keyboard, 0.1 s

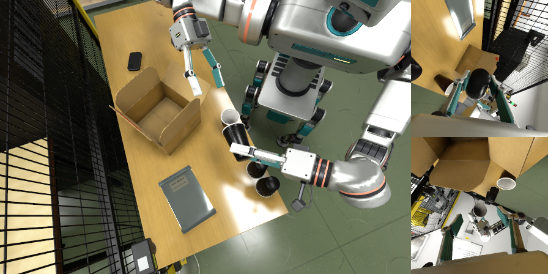R -2 465 353, 33 55 -76, 62 48 62, 94. L 86 509 165, -83 40 39, -44 -90 -3, 52. Camera 721, -2 92 38, 100 3 0

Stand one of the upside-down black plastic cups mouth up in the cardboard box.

R> d3 f1 s9 i1 e2 l3 L> a4 w7 i3 q3 l1 x1
